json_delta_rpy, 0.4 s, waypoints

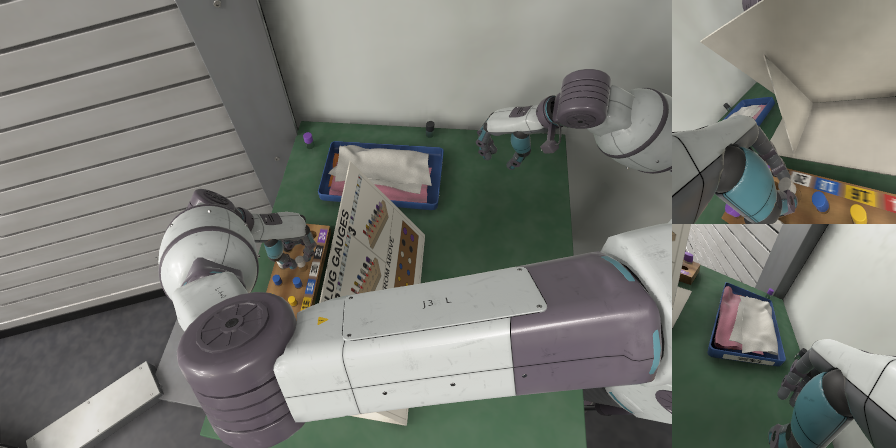R 442 -101 88, 0 -1 -100, 100 9 0, 36, tips 21 29 154, 30 86 154, 6 86 154. L 606 396 66, -12 2 -99, 22 98 -1, 3, tips 23 -42 153, 25 -75 155, 8 -56 79. Base. Camera 122 564 945, 47 -27 -84, -68 -72 -14

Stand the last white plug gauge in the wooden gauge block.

{"right": {"position": {"x": -0.1, "y": -0.1, "z": -0.3}, "thumb": {"thumb_x": 0.3, "thumb_y": -0.1, "thumb_z": -0.5}, "index": {"index_x": -0.1, "index_y": 0.1, "index_z": 0.0}, "middle": {"middle_x": 0.3, "middle_y": -0.3, "middle_z": 0.0}}, "left": {"position": {"x": -0.1, "y": 0.2, "z": -6.2}, "rotation": {"roll": 0.0, "pitch": 0.0, "yaw": -0.1}, "grip": 0.00, "thumb": {"thumb_x": 3.6, "thumb_y": -23.3, "thumb_z": -8.2}, "index": {"index_x": 2.7, "index_y": 23.0, "index_z": -8.8}, "middle": {"middle_x": 0.0, "middle_y": 0.0, "middle_z": -0.1}}}
